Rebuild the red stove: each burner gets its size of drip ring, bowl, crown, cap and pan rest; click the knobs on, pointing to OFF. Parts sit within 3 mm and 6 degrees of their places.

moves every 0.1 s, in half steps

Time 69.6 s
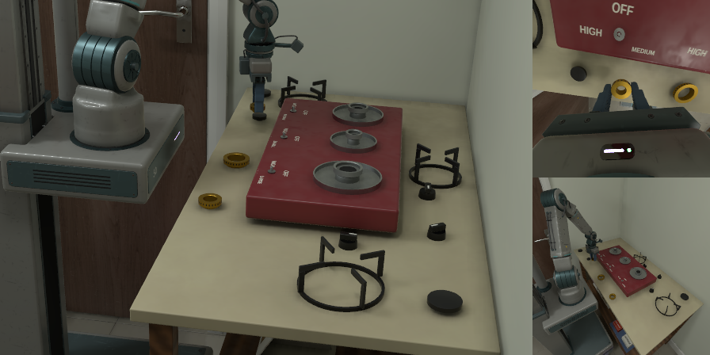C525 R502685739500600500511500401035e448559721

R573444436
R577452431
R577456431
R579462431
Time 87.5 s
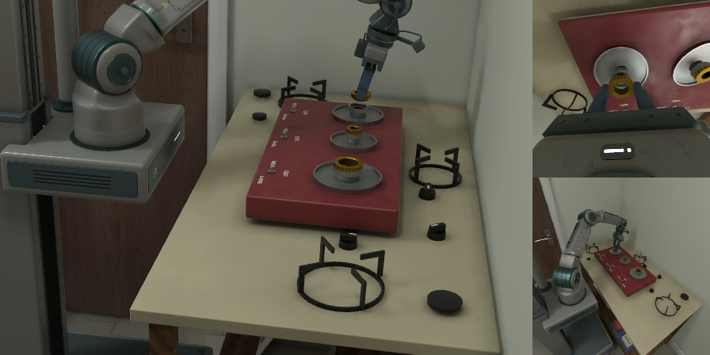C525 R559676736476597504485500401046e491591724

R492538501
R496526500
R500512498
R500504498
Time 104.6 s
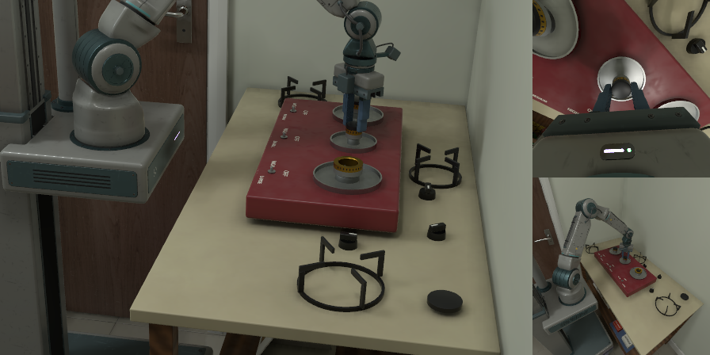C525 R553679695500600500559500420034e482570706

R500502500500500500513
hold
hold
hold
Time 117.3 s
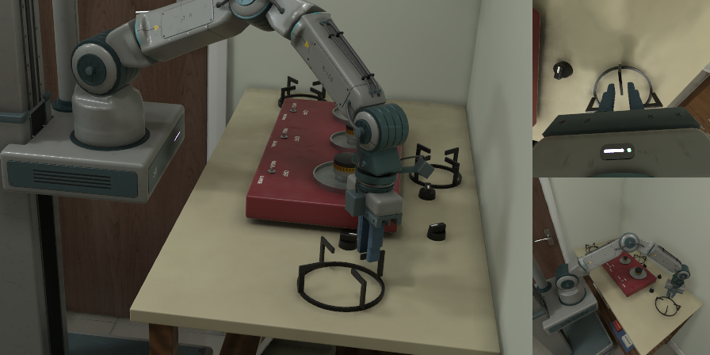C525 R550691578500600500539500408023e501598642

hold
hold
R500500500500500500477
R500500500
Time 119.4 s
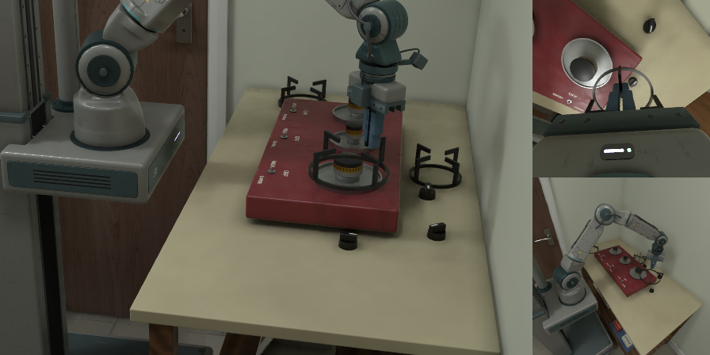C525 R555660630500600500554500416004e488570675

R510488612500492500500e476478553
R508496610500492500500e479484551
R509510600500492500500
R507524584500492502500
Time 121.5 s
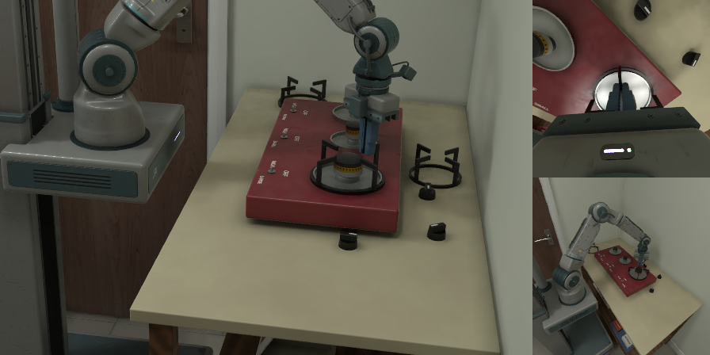C525 R556677656500600499561499420004e489571688

hold
hold
R500500500500500500500
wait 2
R500502500500500500514
hold
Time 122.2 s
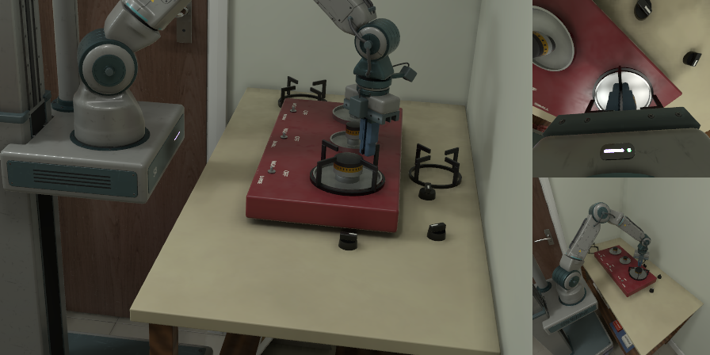C525 R556677656500600500561500420004e489572688

hold
hold
R500496500
R500484500
R502470502500500500504e491492507
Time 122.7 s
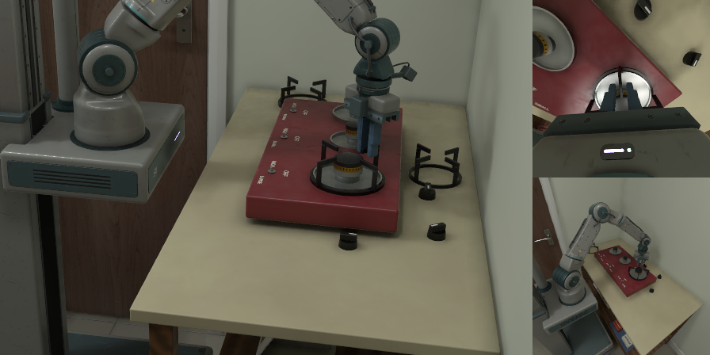C525 R556676656500600500561500420018e489571688

R517458512e493496513
R537456528500502500500
R561468545
R577486558500502500500
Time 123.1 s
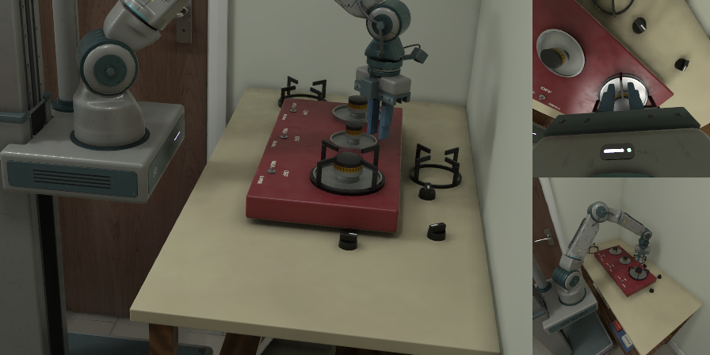C525 R563668661500600500560500420022e489572691

R585506563500502500500
R586520565
R581532563500502498500
R577542560
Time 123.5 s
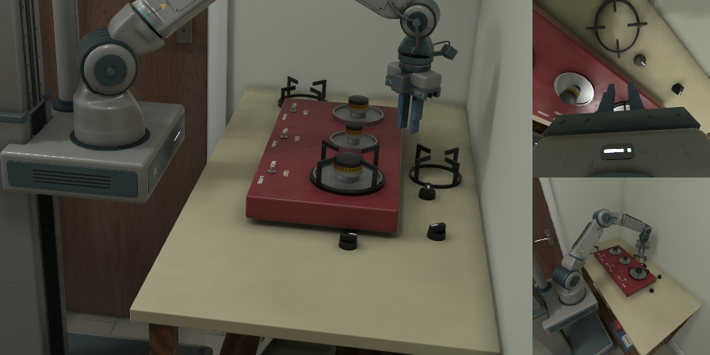C525 R580671675500600499559500419022e499585694

R566550549502502500500
R550556537502502500500
R528550519
R511540509e513528509
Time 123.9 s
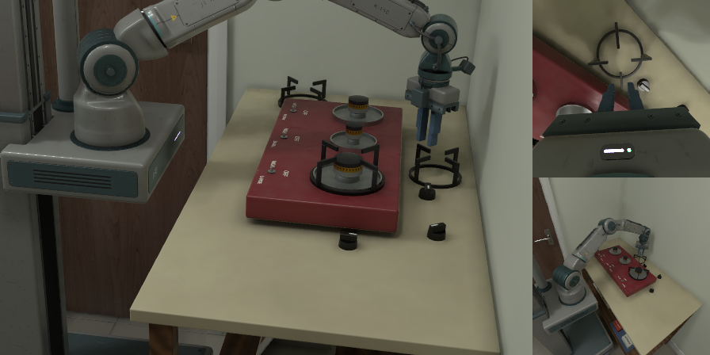C525 R591682683499600500558500419022e508598695

R502522502
R500510500
hold
hold
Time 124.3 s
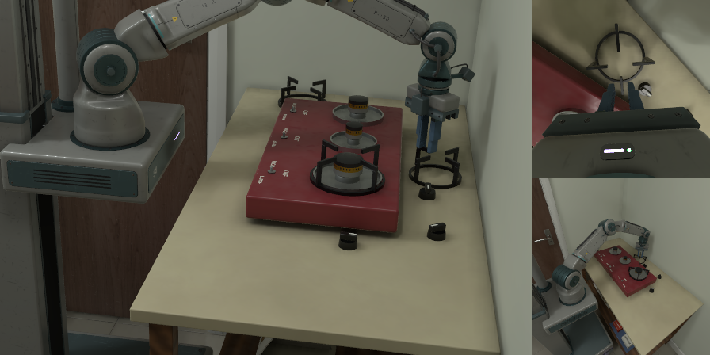C525 R591685683500600500558500419022e508600696

hold
R500512498
R498526498
R498536498
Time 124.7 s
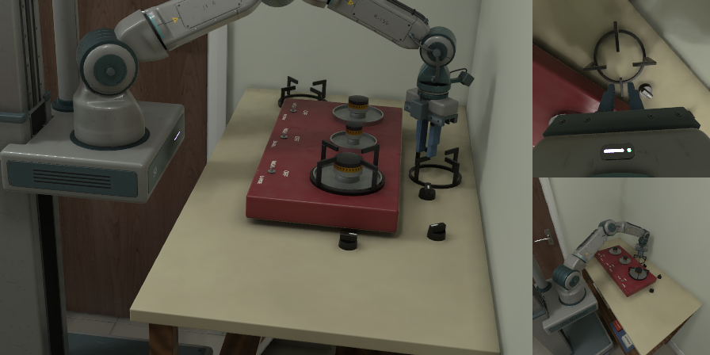C525 R591688683500600500558500418022e509601696

R500534500
R500522500
R500510500
hold
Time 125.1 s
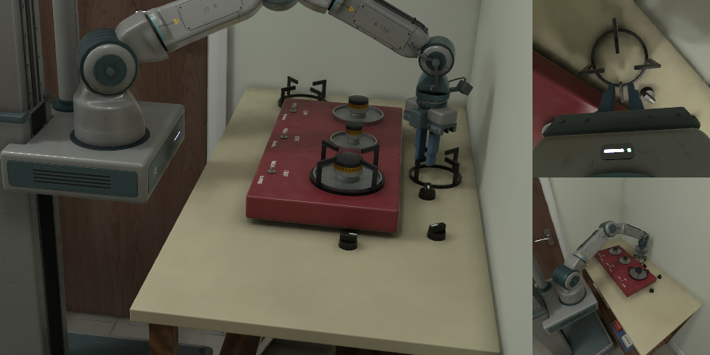C525 R591693683500600500558500418022e510603696

hold
R500500500500500500478
hold
hold
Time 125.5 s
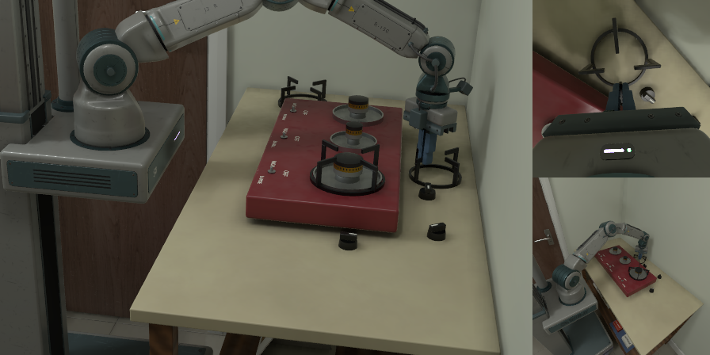C525 R591693683500600500558500418004e510603696

hold
R500496500
R500484500
R500466500
R498442500
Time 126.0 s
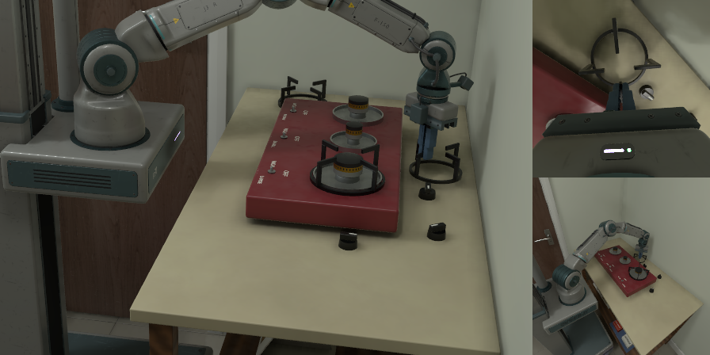C525 R591688683500600500558500418004e509602696

R494422501
R476408503
R456406507500498500500
R431414510e436414523
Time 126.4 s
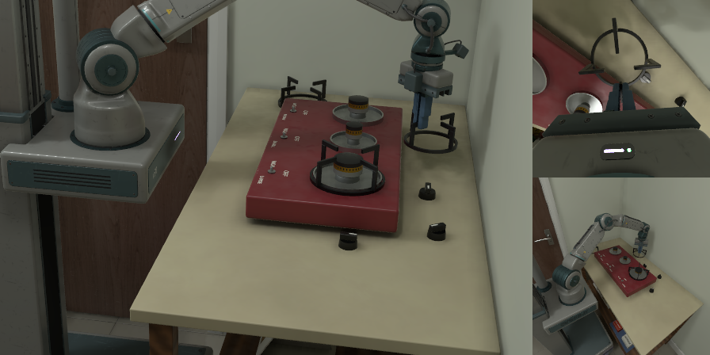C525 R585670684500600500559500419004e503590697

R417428513
R405446515
R397458515500498500500
R391474516
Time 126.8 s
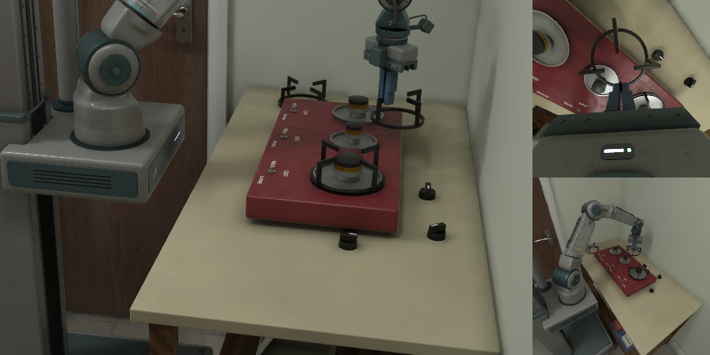C525 R565660687500600500559500420004e486572701

R393486516
R405508515e432454506
R423526511
R455538507
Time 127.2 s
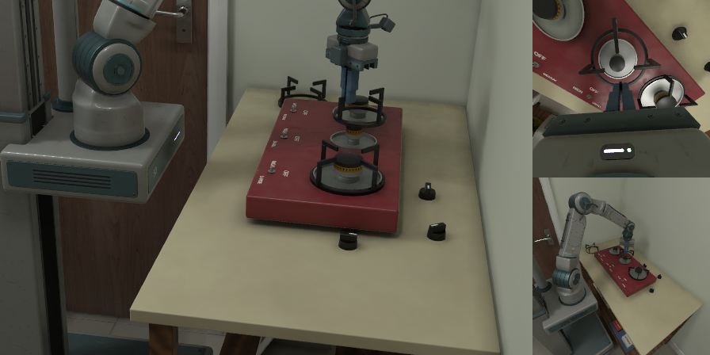C525 R547663689500600500559500419004e472562701

R482536502500498500500
R498522500
R500508500
hold
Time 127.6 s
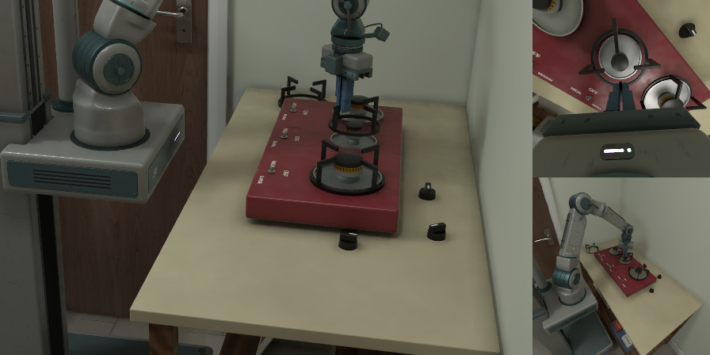C525 R546667689500600500560500420004e472562702

hold
hold
R498514498
R498530498
R498538498
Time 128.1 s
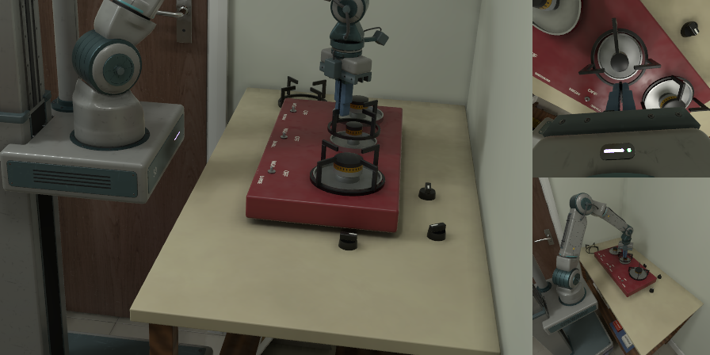C525 R546670689500600500560500420004e473563702

R500534500
R500528498
R500524498
R500514500
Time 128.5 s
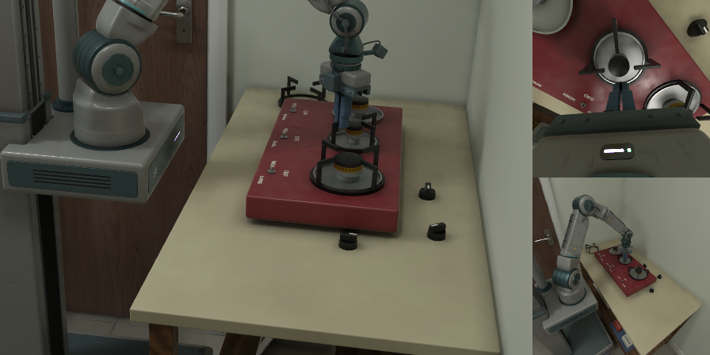C525 R546677689500600500560500420004e477565703

hold
hold
R500502500500500500514
hold
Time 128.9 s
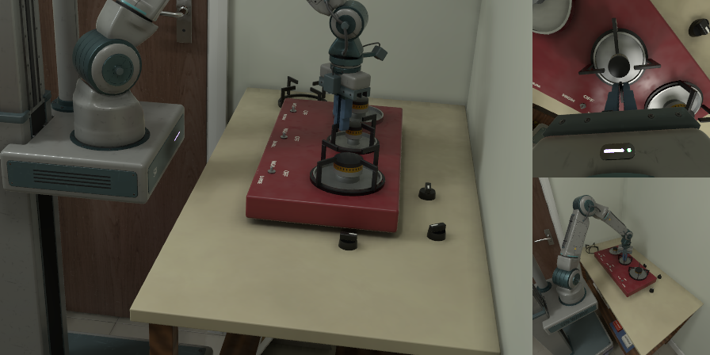C525 R546677689500600500560500420018e477565703

R500500500
hold
R500492500
R500478500
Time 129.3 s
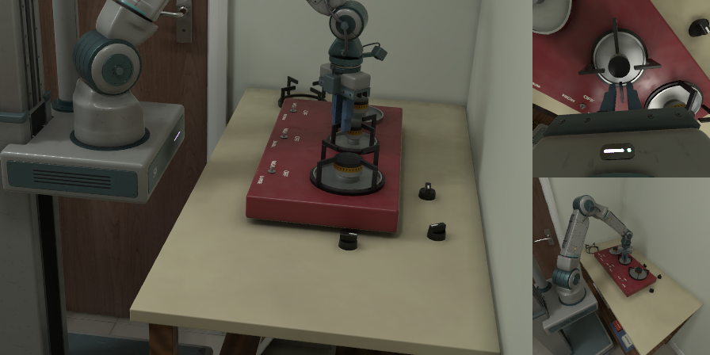C525 R546677689500600500560500420018e477565703

R497464510500500500504
R493456527
R488464556e468486522
R481480583500502500500e467492532
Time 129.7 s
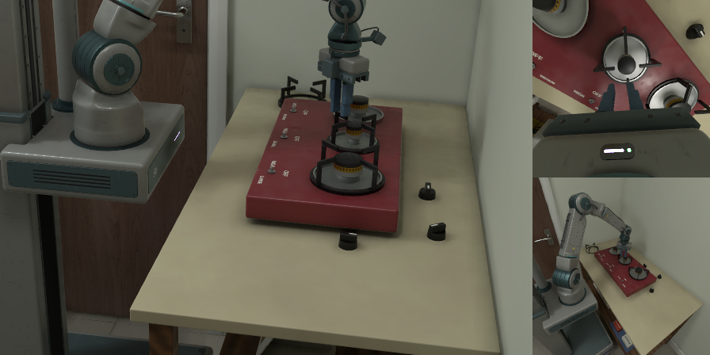C525 R545670692500600500560500420022e471562704

R477496601e470496538
R475502605e474500537
R475504605502502500500e476502539
R475508605
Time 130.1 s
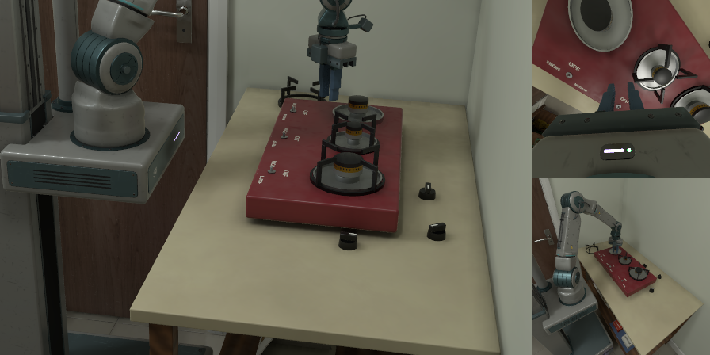C525 R539669715500600500559500419022e466562712

R475510605
R475510605
R475512605500502500500
R475512605
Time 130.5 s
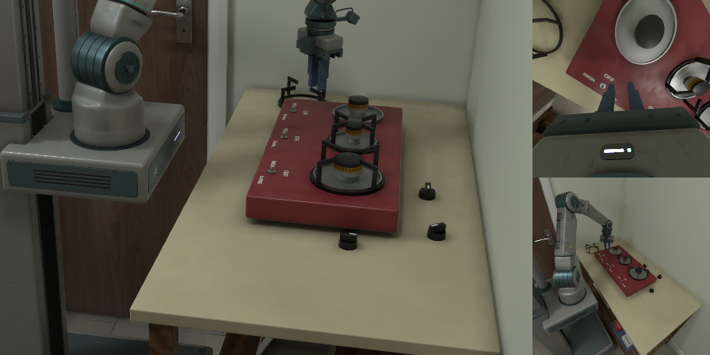C525 R534671737500600500558500419022e462564720

R476514607e485524550
R477514605e486526552
R475516605500502500500
R475518603
